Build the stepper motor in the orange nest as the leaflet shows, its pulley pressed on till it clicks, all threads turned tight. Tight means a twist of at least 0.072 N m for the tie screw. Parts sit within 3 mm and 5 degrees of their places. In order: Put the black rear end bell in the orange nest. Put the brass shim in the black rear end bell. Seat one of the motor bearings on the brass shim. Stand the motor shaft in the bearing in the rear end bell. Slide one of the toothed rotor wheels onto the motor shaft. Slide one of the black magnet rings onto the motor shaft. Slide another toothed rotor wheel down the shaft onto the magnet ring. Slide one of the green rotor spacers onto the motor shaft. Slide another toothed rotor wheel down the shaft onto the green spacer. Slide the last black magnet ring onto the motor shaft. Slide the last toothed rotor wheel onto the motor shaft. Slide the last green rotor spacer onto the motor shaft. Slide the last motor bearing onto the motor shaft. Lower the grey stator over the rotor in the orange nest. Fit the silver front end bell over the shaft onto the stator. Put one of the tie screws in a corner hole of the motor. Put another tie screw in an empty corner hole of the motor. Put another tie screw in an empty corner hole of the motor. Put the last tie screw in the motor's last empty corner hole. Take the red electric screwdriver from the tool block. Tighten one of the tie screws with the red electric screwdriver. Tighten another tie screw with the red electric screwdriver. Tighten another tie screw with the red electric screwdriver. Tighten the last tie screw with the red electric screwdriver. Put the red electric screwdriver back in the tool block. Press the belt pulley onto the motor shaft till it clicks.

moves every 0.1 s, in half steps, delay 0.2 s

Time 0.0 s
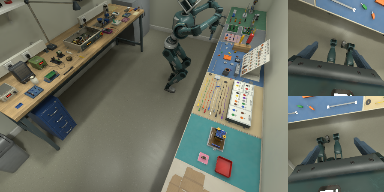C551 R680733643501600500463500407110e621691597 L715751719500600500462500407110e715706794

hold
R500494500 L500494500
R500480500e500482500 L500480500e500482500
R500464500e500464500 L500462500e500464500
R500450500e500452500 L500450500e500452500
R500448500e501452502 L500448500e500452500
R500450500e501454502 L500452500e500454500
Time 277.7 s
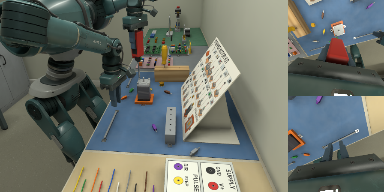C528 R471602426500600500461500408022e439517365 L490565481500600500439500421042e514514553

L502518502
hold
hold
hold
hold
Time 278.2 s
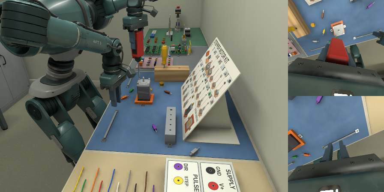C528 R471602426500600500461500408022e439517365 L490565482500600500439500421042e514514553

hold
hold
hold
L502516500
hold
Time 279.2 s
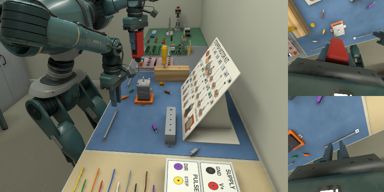C528 R471602426500600500461500408022e439517365 L490566481500600500439500421042e514515553

hold
hold
hold
L500500500
L504484500
L530472496
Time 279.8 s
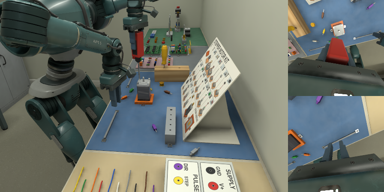C528 R471602426500600500461500408022e439517365 L490566482500600500440500420042e514515553

L554462493
L560466495
L544488496
L524502497
hold
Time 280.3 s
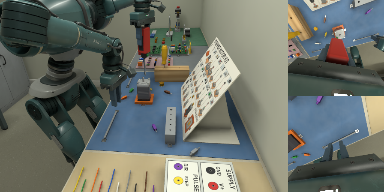C528 R471602426500600500461500408022e439517365 L498561481500600500439500421042e514514554

L500498500
hold
hold
hold
hold
L500508500
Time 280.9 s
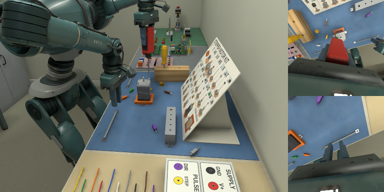C528 R471602426500600500461500408022e439517365 L501561480500600500439500421042e514515554

L500516498
L500520498
L500516498e500500500
L500516500
L502518502
L502520502
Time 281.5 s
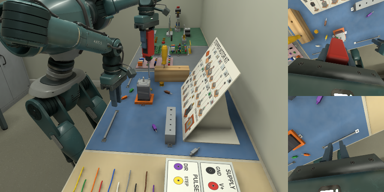C528 R471602426500600500461500408022e439517365 L501565480500600500439500421042e514516554

hold
hold
L502520500
hold
hold
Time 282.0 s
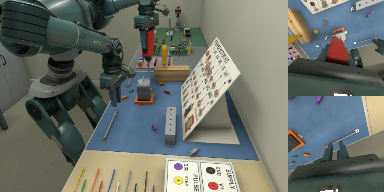C528 R471602426500600500461500408022e439517365 L501565480500600500439499421042e514516554

hold
L502520502
hold
hold
hold
